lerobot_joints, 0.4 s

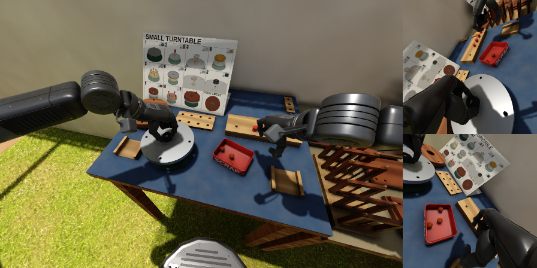R joints 108 57 -91 132 65 -73 63, 441 -152 103, 1 0 -100, 96 29 1, 29, tips 16 17 107, 16 77 107, 6 44 74, -10 40 66, -22 39 60. L joints 103 61 -89 120 88 -57 11, 457 159 92, 0 1 -100, -63 78 1, 13, tips 17 -28 124, 15 -67 125, 7 -45 63, -10 -41 57, -22 -41 51. Torso joints 186. Base. Head 6 40. Camera 155 8 465, 65 8 -76, 10 -100 -2
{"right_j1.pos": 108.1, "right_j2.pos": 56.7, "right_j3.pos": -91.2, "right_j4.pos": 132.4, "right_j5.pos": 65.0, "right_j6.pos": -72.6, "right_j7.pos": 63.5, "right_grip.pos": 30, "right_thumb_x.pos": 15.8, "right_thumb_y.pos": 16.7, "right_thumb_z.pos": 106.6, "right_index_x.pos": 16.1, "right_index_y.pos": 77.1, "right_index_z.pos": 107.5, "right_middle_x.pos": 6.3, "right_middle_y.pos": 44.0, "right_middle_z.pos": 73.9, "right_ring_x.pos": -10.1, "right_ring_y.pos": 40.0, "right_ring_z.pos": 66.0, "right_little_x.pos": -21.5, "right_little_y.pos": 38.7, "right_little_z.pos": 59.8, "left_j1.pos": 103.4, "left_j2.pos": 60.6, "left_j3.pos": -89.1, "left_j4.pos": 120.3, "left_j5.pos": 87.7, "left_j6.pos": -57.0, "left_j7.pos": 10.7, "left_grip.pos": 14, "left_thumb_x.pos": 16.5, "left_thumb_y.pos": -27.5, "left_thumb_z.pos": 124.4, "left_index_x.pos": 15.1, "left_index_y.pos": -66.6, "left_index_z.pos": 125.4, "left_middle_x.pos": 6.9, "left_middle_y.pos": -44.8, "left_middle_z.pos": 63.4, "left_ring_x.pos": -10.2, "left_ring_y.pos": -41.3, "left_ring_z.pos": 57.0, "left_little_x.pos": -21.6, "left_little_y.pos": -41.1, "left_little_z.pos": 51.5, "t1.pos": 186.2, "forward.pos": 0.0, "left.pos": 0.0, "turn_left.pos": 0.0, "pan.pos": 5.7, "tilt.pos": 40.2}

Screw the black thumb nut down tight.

{"right_j1.pos": 108.0, "right_j2.pos": 56.6, "right_j3.pos": -91.3, "right_j4.pos": 132.3, "right_j5.pos": 64.8, "right_j6.pos": -72.5, "right_j7.pos": 63.5, "right_grip.pos": 31, "right_thumb_x.pos": 15.5, "right_thumb_y.pos": 15.9, "right_thumb_z.pos": 106.4, "right_index_x.pos": 16.1, "right_index_y.pos": 77.1, "right_index_z.pos": 107.4, "right_middle_x.pos": 6.3, "right_middle_y.pos": 44.0, "right_middle_z.pos": 74.0, "right_ring_x.pos": -10.1, "right_ring_y.pos": 40.0, "right_ring_z.pos": 65.7, "right_little_x.pos": -21.2, "right_little_y.pos": 38.8, "right_little_z.pos": 59.9, "left_j1.pos": 94.8, "left_j2.pos": 51.9, "left_j3.pos": -79.1, "left_j4.pos": 100.1, "left_j5.pos": 117.5, "left_j6.pos": -74.8, "left_j7.pos": -52.5, "left_grip.pos": 0, "left_thumb_x.pos": 19.0, "left_thumb_y.pos": -61.6, "left_thumb_z.pos": 110.4, "left_index_x.pos": 21.5, "left_index_y.pos": -31.1, "left_index_z.pos": 109.6, "left_middle_x.pos": 6.9, "left_middle_y.pos": -44.8, "left_middle_z.pos": 62.4, "left_ring_x.pos": -10.5, "left_ring_y.pos": -41.6, "left_ring_z.pos": 56.8, "left_little_x.pos": -21.6, "left_little_y.pos": -42.1, "left_little_z.pos": 50.5, "t1.pos": 186.9, "forward.pos": 0.0, "left.pos": 0.1, "turn_left.pos": 0.0, "pan.pos": 5.7, "tilt.pos": 40.2}
